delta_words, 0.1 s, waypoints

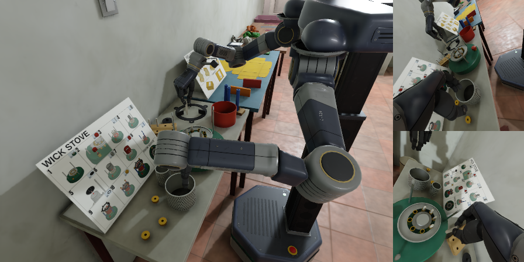R -65 468 860, -1 100 -1, -80 -2 -60, 0, tips 15 38 124, 16 57 125, 7 45 63, -10 42 56, -22 41 51. L -54 496 446, 0 100 0, 6 0 -100, 39, tips 15 -20 124, 23 -73 126, 6 -74 126, -10 -40 65, -21 -39 60. Base. Camera 700, -3 59 80, 100 4 0

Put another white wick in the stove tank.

R right 46 down 28 near 36 tipright 1t502510497i501490496m500500500r499501499l500500500 L right 0 cw 1 open 1t500500500i500500500m500500500r500500500l500500500 B500499500
